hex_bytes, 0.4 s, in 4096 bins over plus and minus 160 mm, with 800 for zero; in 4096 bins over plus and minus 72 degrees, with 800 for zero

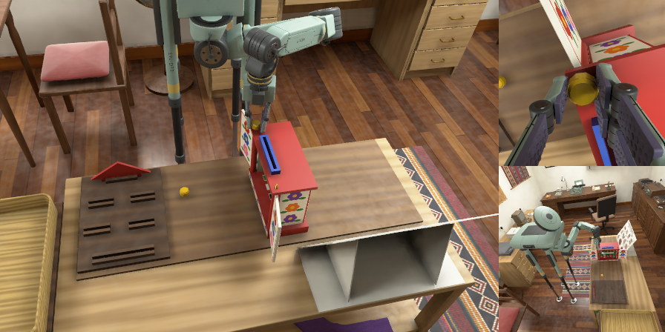R 56 800 904, 0 100 0, 100 0 -6, 26. Base. Camera 1782, 3 74 68, 100 -5 0

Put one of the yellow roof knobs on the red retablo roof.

7FD7FD7FF8018008C0A89800800800
